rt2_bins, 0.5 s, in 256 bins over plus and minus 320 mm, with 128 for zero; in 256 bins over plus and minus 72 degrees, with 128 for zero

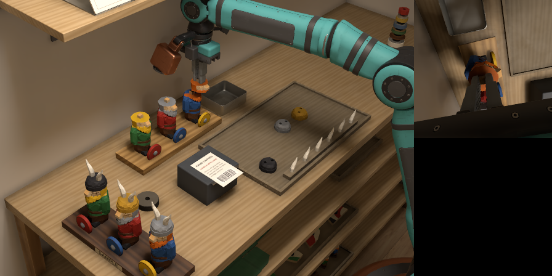R 799 220 165, -1 0 -100, -99 -11 1, 11. Base. Camera -241 1190 1043, 57 -55 -61, -68 -73 3

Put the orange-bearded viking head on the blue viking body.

0 131 130 126 128 128 128 255 128 128 128
